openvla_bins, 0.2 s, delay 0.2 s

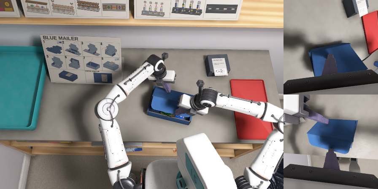R 176 86 1197, -33 28 90, 91 35 23, 0. L 141 -26 1306, 32 44 84, 91 9 -40, 0. Base. Camera 2127, 1 -39 -92

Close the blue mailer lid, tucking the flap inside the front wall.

129 130 144 128 128 128 0 127 131 129 128 128 128 0 128 128 128
